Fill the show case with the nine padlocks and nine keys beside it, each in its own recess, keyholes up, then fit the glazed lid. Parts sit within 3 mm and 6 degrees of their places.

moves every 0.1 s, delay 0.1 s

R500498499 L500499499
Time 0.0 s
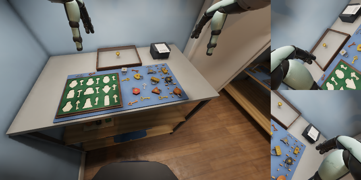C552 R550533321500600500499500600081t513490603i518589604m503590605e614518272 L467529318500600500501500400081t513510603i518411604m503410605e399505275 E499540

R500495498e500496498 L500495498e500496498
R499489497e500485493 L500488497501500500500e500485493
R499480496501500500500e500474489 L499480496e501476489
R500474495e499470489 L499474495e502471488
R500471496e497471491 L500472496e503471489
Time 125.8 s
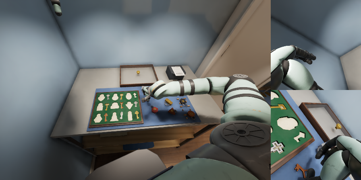C549 R522628345500600500471500596014t515521591i515558591m506536562e600564312 L452510329482598507546515413081t513510603i518411604m503410605e425479247 E478545

R501515499i500495500
R500515499i500495500
R500513499t500502500i501495500
R500508499i501495500
R500503499t500502500i501495500
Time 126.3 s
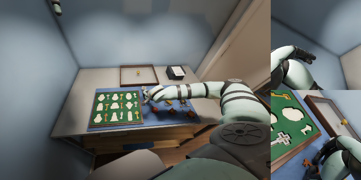C549 R522636346500600500471500596004t515526591i515550592m506536562e600569311 L452510329482598507546515413081t513510603i518411604m503410605e424479247 E478545

R500501498t500503500i500495500
Rt500504500i500495500
Rt500504499i500496499
Rt500504499
Rt500501499
Rt501503498i501496497m500500498
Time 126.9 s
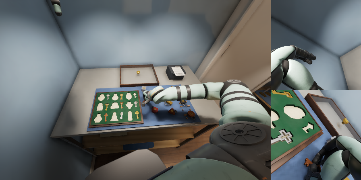C549 R522637345500600500471500596000t515530591i516544592m506536562e600570311 L452510329482598507546515413081t513510603i518411604m503410605e425479247 E478545

Rm500500497
Ri501495497
R499496499m500500497
R499491499t500504498i501496498
R500483499m500500497e500488503
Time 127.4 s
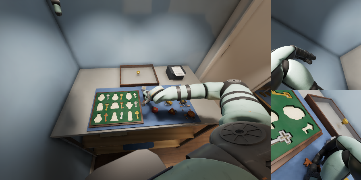C549 R522636345500600500471500596000t515530590i516543591m506537559e600570311 L452510329482598507546514413081t513510603i518411604m503410605e425479247 E478545

R500474499
R497469499500497500500
R493470501500489500500m500500498
R490475503500482500500
R488484504500476500500
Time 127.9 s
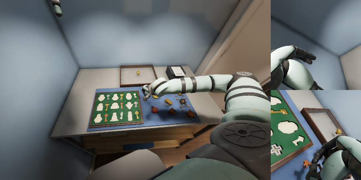C549 R520623346500600500461500592000t515530590i517543591m506537555e601561312 L452511329482598507546515413081t513510603i518411604m503410605e424479247 E478545

R487492505500473500500
R486496506500472500500
R485498506500472500500
R485499506500472500500
R485498505500472501500
